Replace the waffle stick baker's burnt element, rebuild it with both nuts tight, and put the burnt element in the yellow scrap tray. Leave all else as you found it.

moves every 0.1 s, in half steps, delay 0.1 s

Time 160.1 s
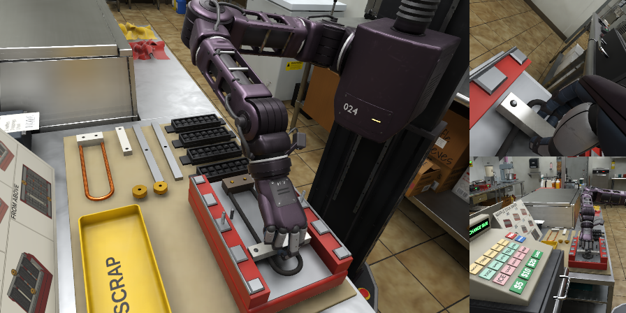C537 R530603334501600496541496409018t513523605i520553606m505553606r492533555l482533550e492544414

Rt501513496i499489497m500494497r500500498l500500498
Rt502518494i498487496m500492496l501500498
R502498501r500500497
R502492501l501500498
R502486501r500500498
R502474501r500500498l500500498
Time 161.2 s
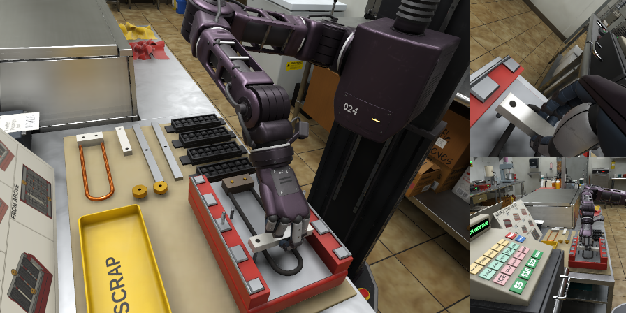C537 R530597334501600496541496409015t513524604i520552606m505552605r492533549l483533545e492542415

hold
R493474506500506500500r500501499l500501499
R481450516500514500500e496464528
R455438534500530500500e490452554
R433450551502542501500e486456574
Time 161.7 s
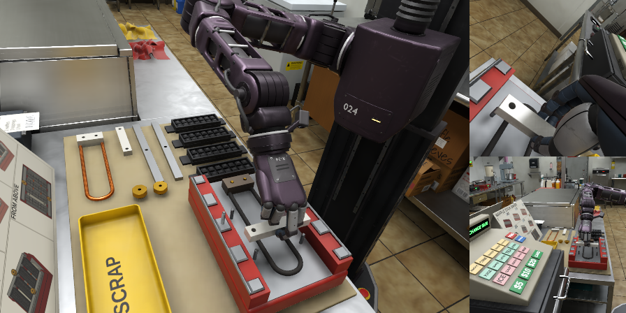C537 R526590337501600496532496405015t512524604i520551606m505552605r492534548l482534543e491536421

R416462562500552500500e484470586
R413476565501554498500t503518494i499490497r500501499l500501500e486482587
R413488565501556498500e489492584
R413496565502556501500e491502578
R413502565502556501500e495504573
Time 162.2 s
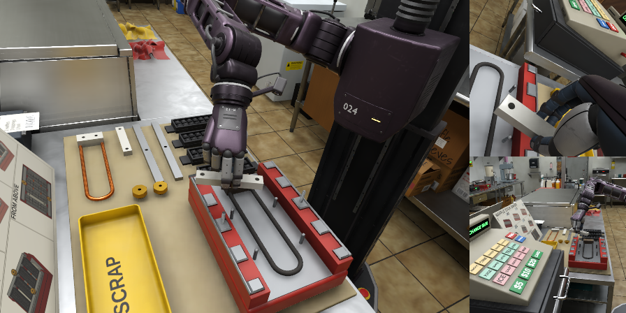C537 R503585353500600496485496401015t512524604i521551606m505552605r492535547l482535543e488532442

R408508565502558501500
R408516565500558500500r500501500
R411520564500556500500
R413528565502554501500
R413534563502554501500e501520541
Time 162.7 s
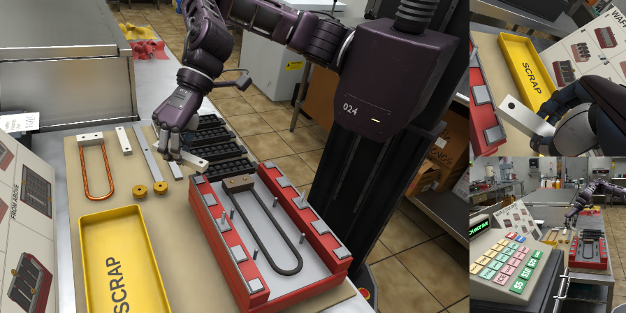C537 R480589370499600496440497420015t512524604i521551606m505552605r492536547l482535543e487537458

R417542560502554501500
R419548559502552501500
R425562555502548501500
R435572546499540502500
R453578533499530502500t504518494
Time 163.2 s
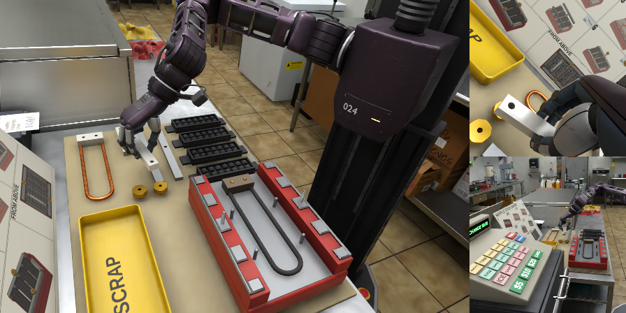C537 R461602385498600497412497452015t512524604i521551606m505552605r492536547l482535543e487544464

R472576521500518500500e496526494
R488558508502508501500e496514488
R497536501t502513496i498492497m499494498
R502518501t500505499i499497499m500498499
Rt500499500i500501500m500501500
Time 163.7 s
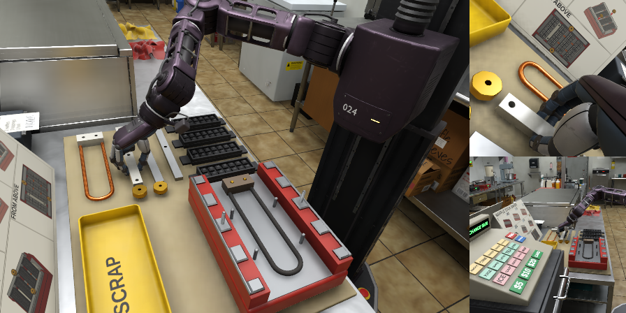C537 R457616388498600498409497459016t513524604i521552606m505552605r492536547l482535543e486548462

Rt500497500i500503500m500503500
R503500499t500495500i500505500m500505500
Rt500492500i500511499m500508500r500500501l500500501
Rt499493500i499508499m500506500r500498505l500498505
Rt499494500i499504499r500499504
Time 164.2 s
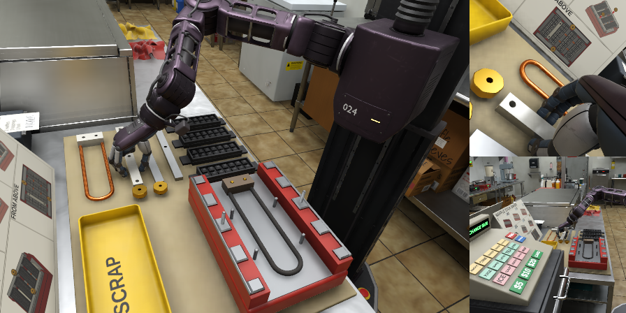C537 R457616388498600498409497459030t513518604i521561605m505560605r492535549l482534544e486548462

Rt499495500i499500500l500499502
R503490499r500500502l500500501
R504474500l501500501
R517460496t500488500i500512500m500513500
R538454491t500485500i500518500m500519500r500500502l500500501
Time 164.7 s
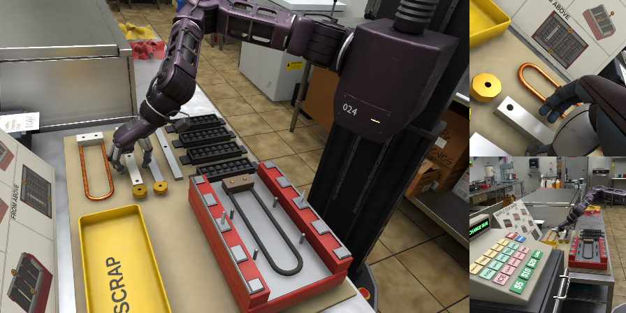C537 R458612387498600498409497459039t512512604i520563606m505563605r492534553l482533548e487547463

R563452481l500500502
R580454475
R593454471r500500501e499468470
R597456471e500458455
R600460470503500499500e505436442
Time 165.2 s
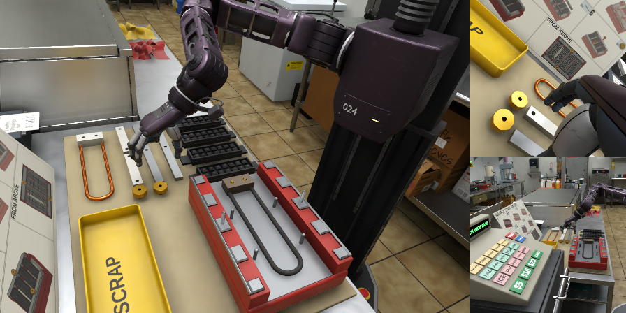C537 R477600381497600497409497459069t512498604i520579605m505580605r492534555l482533550e487540457

R600464470e514422430
R602468469t500501500e527408420
R604472469503498499500e540404413
R603480471e555406403
R599492472e557424402
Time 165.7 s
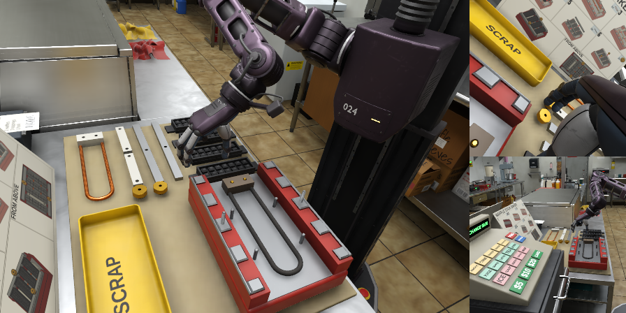C537 R502593374498600499409497459068t512499604i520579605m505580605r492534555l482533550e494518436

R580510477e553450413
R553524484e537478433
R529526492
hold
hold
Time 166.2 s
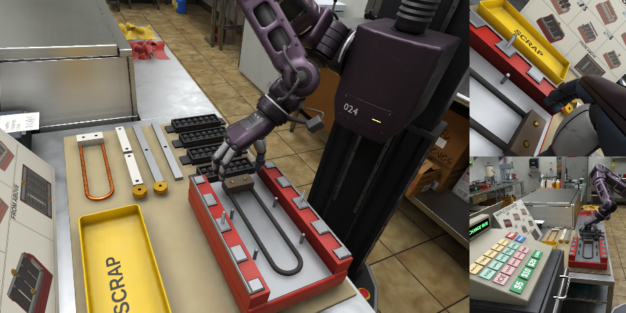C537 R514597370498600499409498459068t512499604i520579605m505580605r492534555l482533550e501512422

hold
hold
R501516498
R501530498
R501536498
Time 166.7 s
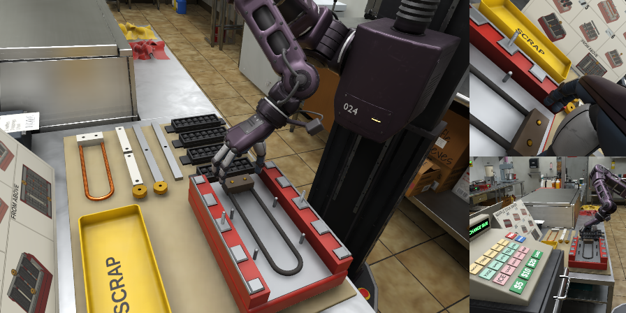C537 R514600370498600499409498459068t512499604i520579605m505580605r492534555l482533550e501515420

R503526499
R504516500
hold
R502500501
Rt500506500i500495500m500495500
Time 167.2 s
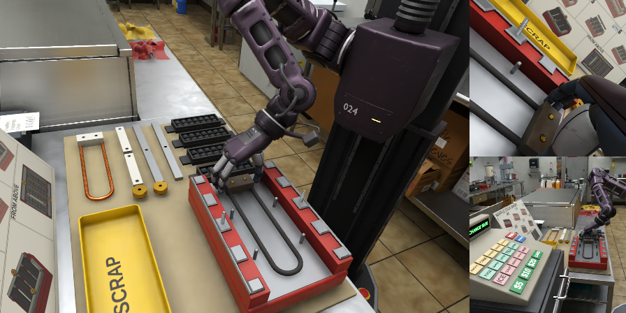C537 R514604370498600499409498458068t512499604i520579605m505580605r492534555l482533550e500518418

hold
Rt500506500i500495500m500495500
Rt500506500i500495500m500495500
Rt500505500i500495500m500495500
Rt500501500i500499500m500498500
Rt501517499i499493500m500493499l500500499
Rt503534493i499484499m500485497r500500498l500500498
Rt504546486i498477497m500478495l501500498
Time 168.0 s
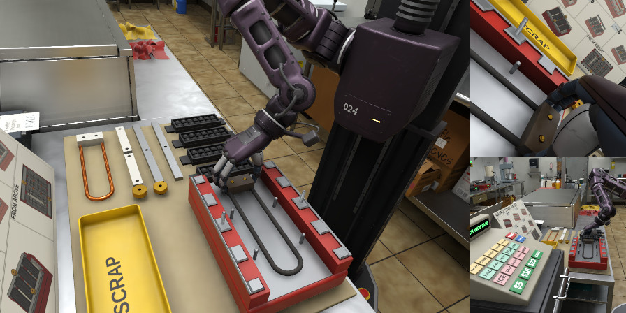C537 R514604370498600499409498458054t512507604i520573605m505573605r492534555l482533550e500518418

R503494499r500500498l501500498
R503488499496500499500t504545485i498475496m499476494r500500498l501501498
R502478501493500497500r500500498
R501472503490500494500r500500498l500500498
R502468501490500494500e497482535
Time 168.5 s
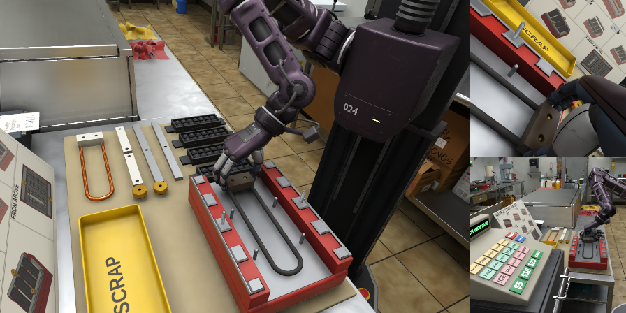C537 R514602370499600497409498458052t512508605i520572605m505572605r492534552l483534547e499517420

R502470501489500496500t505545484r500500498l500500498
R502480501
hold
Rt504545484r499501498l500501498
hold
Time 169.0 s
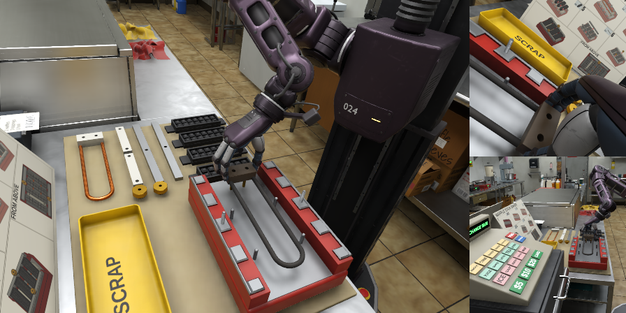C537 R514596370502599490409498459051t513508605i519572605m505572605r492534550l482534545e499514426

hold
R493472495498500499500
R481446488r500501499
R454438476498500499500
R426448463498500499500
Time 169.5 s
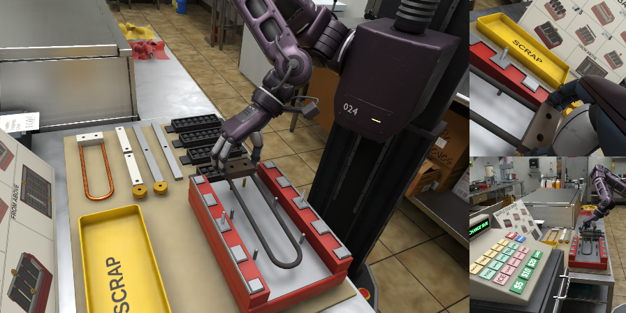C537 R511590369503599490409498459051t512508605i519572605m505572605r491535548l482535543e499511432

R405468452496500499500e474532533
R398486448496500499500e462556520
R395504449496500499500e464562503
R398514448496500499500e469564492
R400526448494500500500
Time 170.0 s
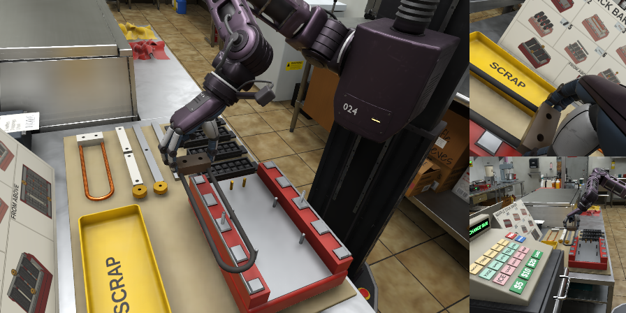C537 R486585357505599488409499459051t512508605i519572605m505572605r491536547l482535543e492522435

R403538452
R408552454496498500500
R418562458496500500500
R443566469496500500500
R468560483e497538473
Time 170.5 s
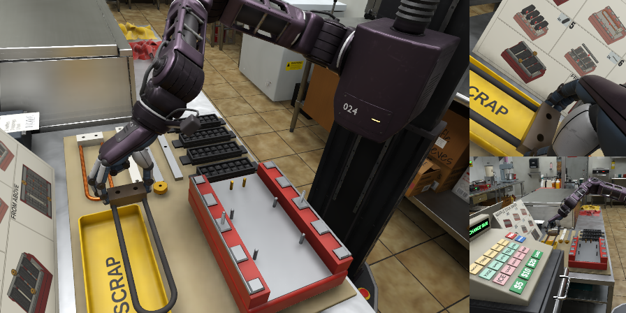C537 R463597346506599485409499458051t512508605i519572605m505572605r491536547l482535543e489536427

R490538494
hold
hold
R503498499
hold
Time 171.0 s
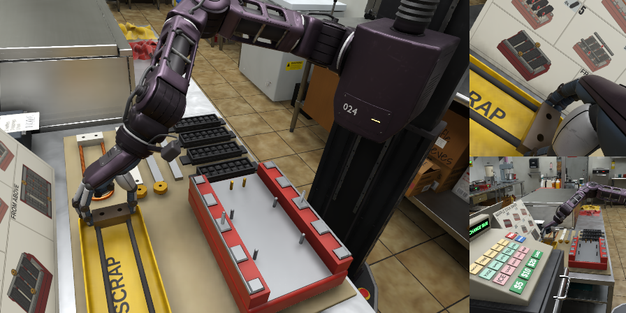C537 R460604344506599484409499458051t512508605i519572605m505572605r491536547l482535543e489539425

hold
R504512501504500501500
R504528501509502505500
R504534501509502505500e499528487
R504528500e496530494
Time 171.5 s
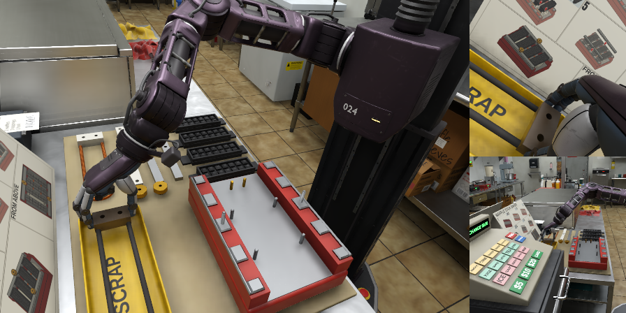C537 R460608344503599488409498459051t512508605i519572605m505572605r491536547l482535543e489541422

R502524501
R502520501500500500500t503536491i499481498m500482497
R503514499t501513499i500494500m500494499
Rt500499500i500501500m500501500
Rt500497500i500503500m500503500
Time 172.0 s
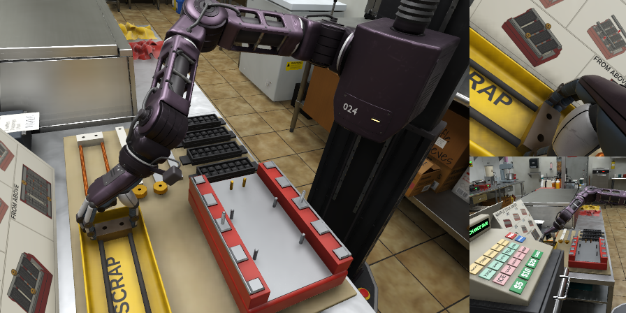C537 R460613344503599490409498459052t512508605i520573605m505573605r491536547l482535543e489545422

Rt500496499i500505500m500505500
Rt501492499i500508500m500507500r500500501l500500502
Rt501496500i500504500m500508500r500498505l500499503
Rt500499500i500498500m500507500r500499504l500498506
R502488501t500502500m500499500r500499507l500498506
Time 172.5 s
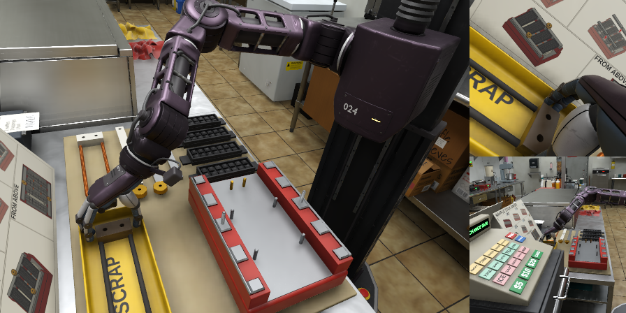C537 R460613344503599489409498459064t512502604i520580606m505577606r492534550l482534545e489545422

R502468501i500496500
R500456506t501508500m500496499
R497458514t501521498i500491500m500490498r500500499l501501498
R484472535502500501500t501518499i500493500m500492499l501500499
R469484563504500501500t500503500i500499500m500499500r500500499l501500499
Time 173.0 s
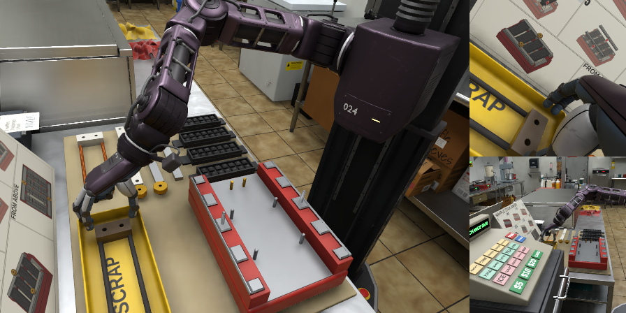C537 R459606346503599489409498459043t513515604i520571606m505571604r492534555l482533549e488541426

R458492587506498502500t500484501i500508500m500509501r500500501l500500501e486490574
R454498598t499479501i500510500m500511501
R452500595504500501500e490510586
R451502599504500501500r500500501e492522587
R452504597506500502500e499516581
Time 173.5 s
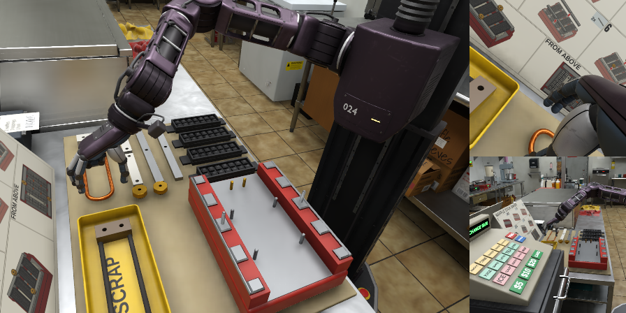C537 R449605366502600492409498458064t512502605i520579606m505579605r492534555l482533550e486541443

R452504597505500504500e503514576
R452504597505500504500e507510571
R451506599e509514570
R452506597504500501500e512518564
R451508599506500502500e513524561
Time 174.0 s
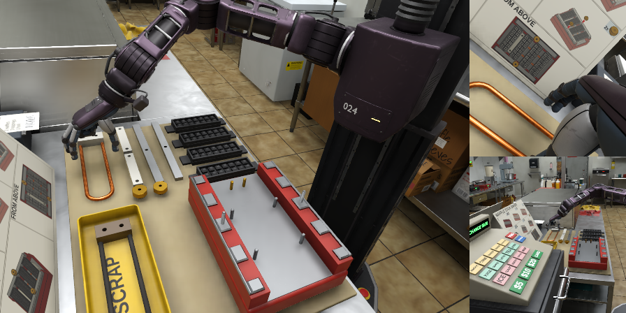C537 R436606391500600496409498458068t512499605i520579606m505579605r492534556l482533550e487545462

R457506589
R466504571504500501500
R478504545
hold
R499498504
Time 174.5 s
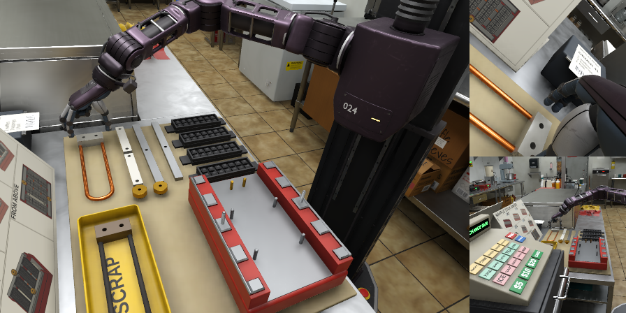C537 R426608412499600499409499458068t512499605i520579606m505579605r492534556l482533550e490549473

hold
hold
R501514498
R501530498
R501536498
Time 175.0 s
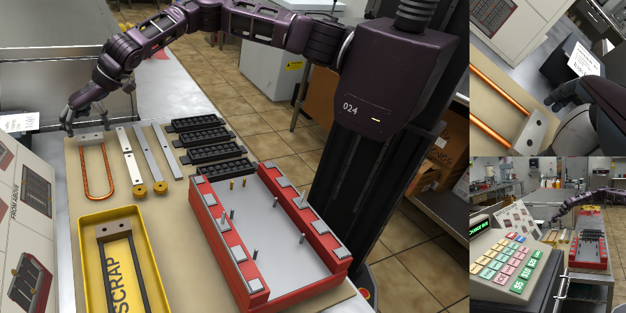C537 R426610412499600499409499458068t512499605i520579606m505579605r492534556l482533550e489549473

R503528499
R503514499
hold
hold
Rt500505500i500496500m500495500
hold
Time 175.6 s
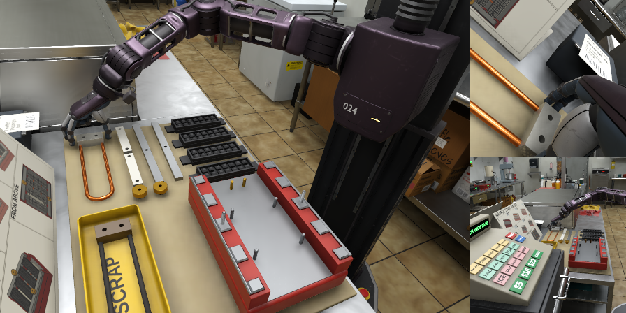C537 R425615412499600499409498458067t512499605i520579606m505579605r492534556l482533550e489551472

Rm500495500
Rt500504500i500497500m500495500
Rt500504500i500496500m500495500
Rt500504500m501500500
Rt500499500i500496500m500501500
Rt501516499i500494500m500492499r500500499l500500499
Rt502533494i499485499m500483497r500500497l500500498
Rt504546486i499478497m500477494l501500498
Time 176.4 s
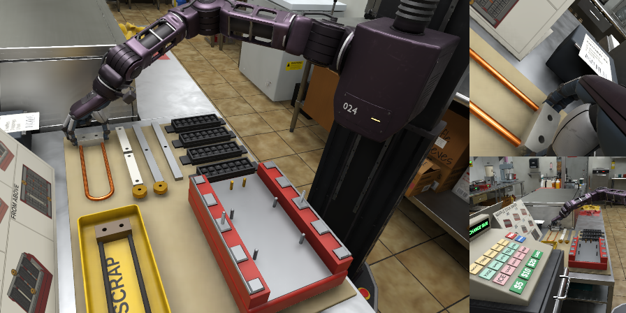C537 R425615412499600499409499458054t512506605i520573606m505573605r492534555l482533549e489551472

Rt504544486l501501498
R503494499498498499500t504545485i498476496m499476493r500500498l501501498
R502488501496498499500r500500498
R502478501493500497500r500500498l500500498
R502470501491500496500
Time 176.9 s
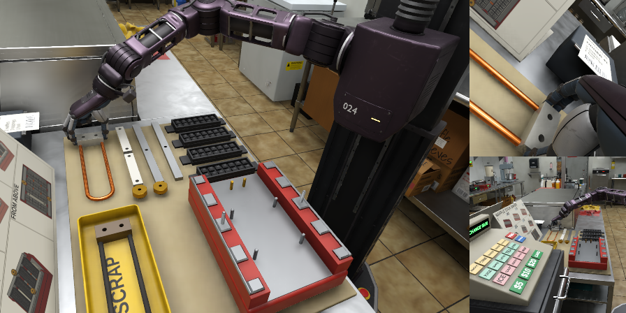C537 R425614412499600498410499457052t513508605i520572606m506572605r492534552l482534546e489551472

R502468501489500496500r500500498l500500498
R502472501489500496500
R502480501
R502490501496500499500r500501498l500501499
hold
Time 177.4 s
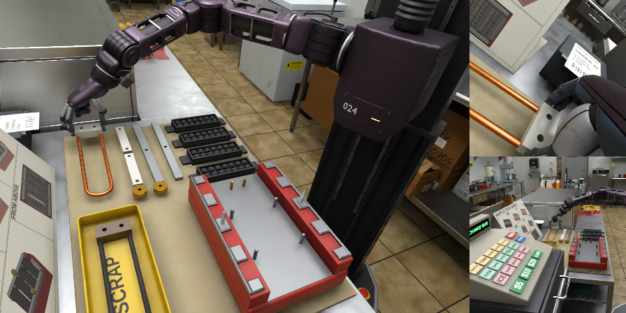C537 R425608412503599490410498457051t512508605i519572606m505572605r492534549l482534544e490550475

R503498499
hold
R513488494
R533470487r500501499l500501499
R557454475498500499500
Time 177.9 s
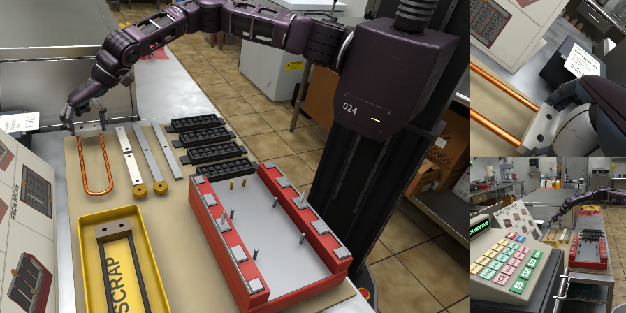C537 R427607411503599490410498457051t512508605i519572606m505572605r492535548l482535543e491550476

R580446465
R596446456497500497500e509486516
R604450452e506486511
R604456452e502484501
R604460452497500497500e498486493
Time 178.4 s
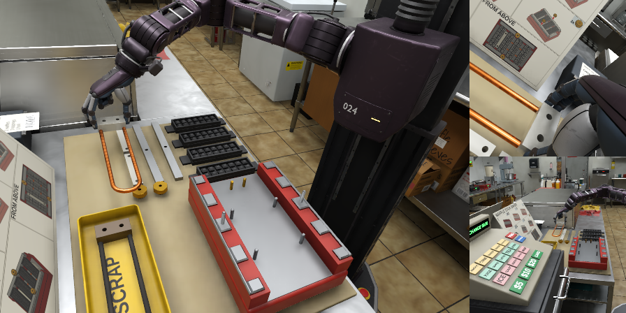C537 R445596403504599488409498458051t512508605i519572606m505572605r492536547l482536543e493548480

R607462451e496480488
R609464450497498497500e492478476
R607468451e490474466
R607472449497500497500e488470454
R610478448497500497500e489458440
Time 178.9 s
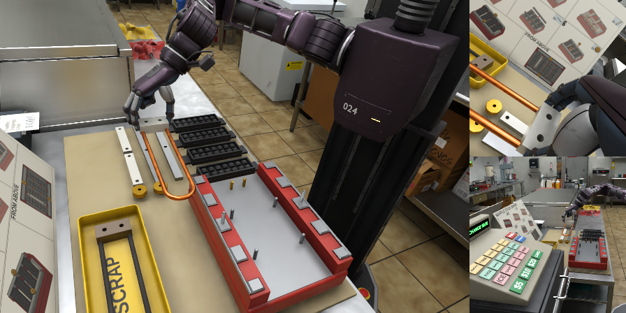C537 R473586389505599486410498457051t512508605i519572606m505572605r492536547l482536543e490541472

R610482448497500497500e494438431
R612490449e504418418
R611496451497500497500e513416406
R606514453e518428398
R598532457e522444388
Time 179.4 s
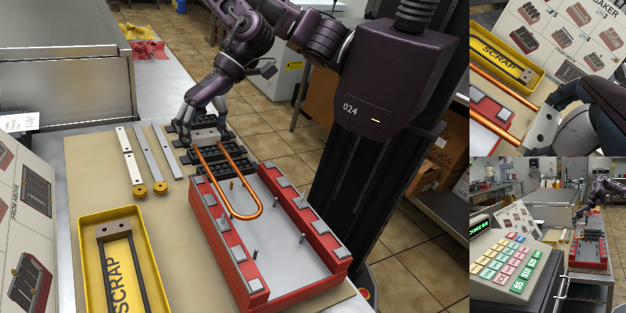C537 R501583376506598483409499458051t512508605i519572606m505572605r492536547l482536543e491523450

R573550466499500497500e520470398
R545556479e507500426
R523546492e497518458
R509524499e493518484
Re497504497
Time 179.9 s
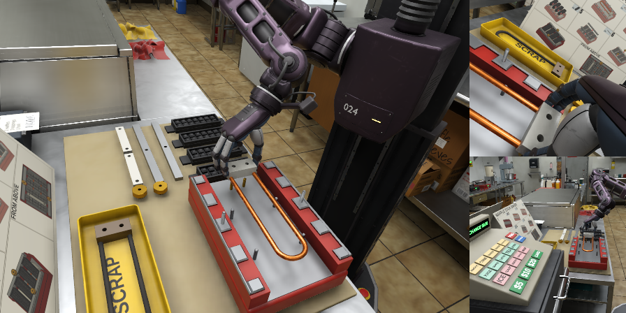C537 R514595370507598483409500458051t512508605i519572606m505572605r492536547l482536543e493521433

hold
hold
R501504498496498500500
R501512498493498502500
R502516501493500502500
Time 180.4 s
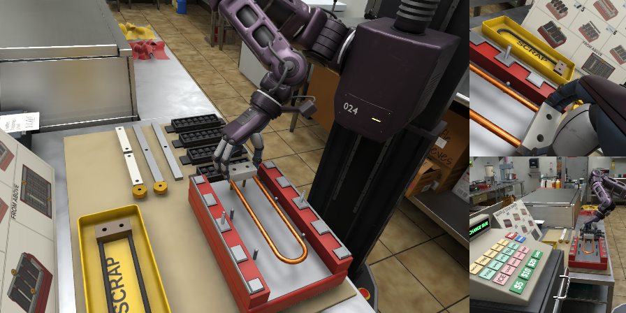C537 R514596370507598481410499457051t512508605i519572606m505572605r492536547l482536543e492523433

R502516501
R503508499
hold
hold
R502508501501500498500
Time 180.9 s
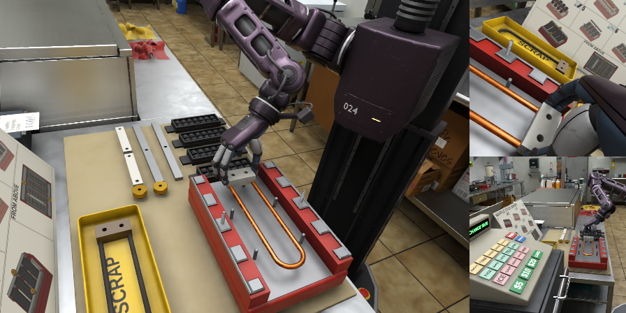C537 R513599370507598479410497458051t512508605i519572606m505572605r492536547l482536543e492525432

R502516501501500496500
R503522499501500496500
R503520499
R503514499
hold
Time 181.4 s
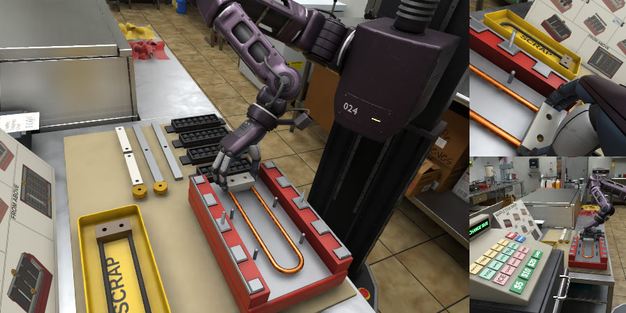C537 R514603370509598481409499457051t512508605i519572606m505572605r492536547l482536543e491528431

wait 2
Rt501524496i500488499m500488498
Rt500501500i500500501m500499500
Rt500498500i500502500m500502500
Rt500496500i500504500m500504500
Rt501488498i500510499m500510500r500500501l500499501
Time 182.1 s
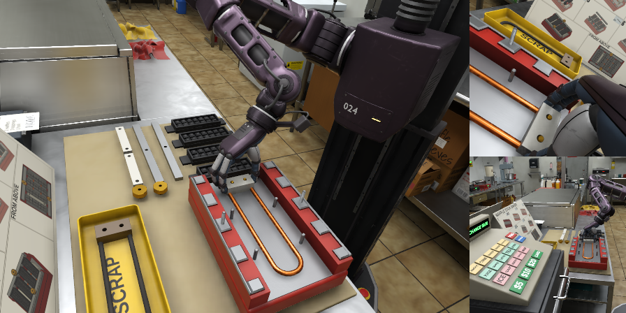C537 R513604370509598480409499458057t512504605i520574606m505574605r492536547l482536543e490528431

R502500501i500512499m500512500r500497503l501498503
Rt500494499i500506499m500506500r500498505l501498505
Rt500501501i500498500m500498500r500499503l500499503
Ri500495500r500500502
Rt500503501r500500502l500500501
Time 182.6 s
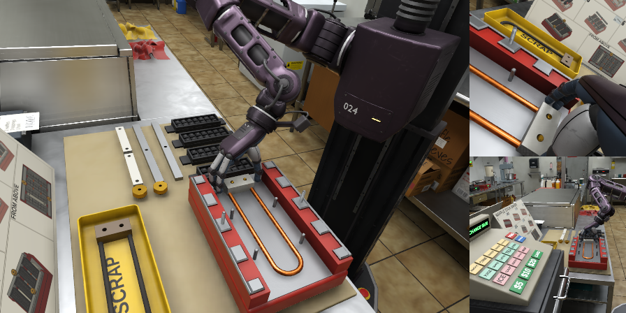C537 R513604370509598480409499458071t512497604i520581605m505581605r492534551l482534547e490528431

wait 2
Rr500500502l500500501
R503496499l500500501
R503476499l500500501e506478511
R497454501t500506500i500493500m500494500r500500501l500499502e510464525
R477448508504500501500t500512500i500487500m500488500e508464546
